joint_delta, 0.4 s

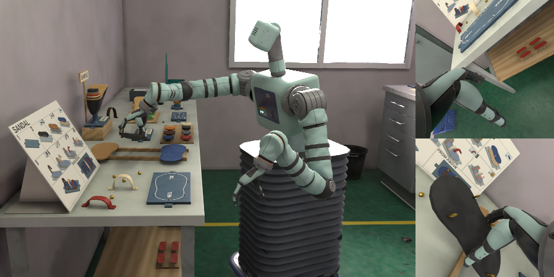R joints 89 36 -59 78 78 -110 113, 668 -102 114, 3 0 -100, 93 -38 3, 81, tips 12 -11 103, 18 81 105, 4 83 106. L joints 6 19 26 138 80 -134 48, 367 358 -11, -13 0 -99, -99 0 13, 81, tips 13 10 103, 18 -89 104, 3 -90 105. Torso joints 167. Base. Camera 938 1503 548, -33 -90 -27, -94 34 1

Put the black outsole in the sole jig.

R500500500499501499500486t500510503i500493501m500496500 L499499500501500500500500 B540610482
